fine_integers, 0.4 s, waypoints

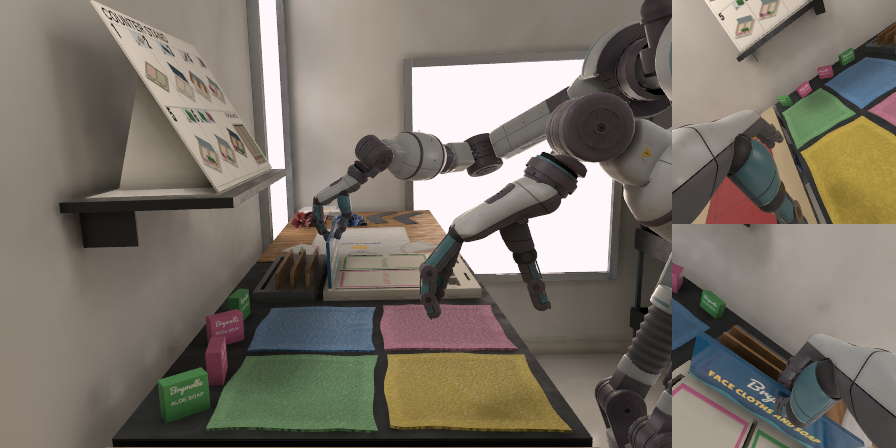R 819 -218 138, 5 -6 -100, 100 2 5, 8, tips 21 41 152, 31 70 156, 5 70 154. L 553 549 197, -1 1 -100, -100 0 1, 119, tips 21 14 152, 30 -130 154, 6 -130 154. Base. Camera 703 1245 434, 7 -98 -18, -100 -6 -4
81935,-21832,13834,21528,21876,-105,799,2093,4124,15194,3130,6953,15560,478,6974,15413,55319,54886,19655,22207,-22217,-124,11900,2137,1350,15194,2994,-12958,15361,581,-13009,15448,0,0,0

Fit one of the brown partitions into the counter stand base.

81937,-21764,14167,21534,21886,-71,2002,2082,3698,15321,3065,7722,15447,589,7660,15398,55301,54864,19616,22206,-22216,-125,11900,2137,1350,15194,2994,-12957,15361,581,-13008,15449,3,0,0
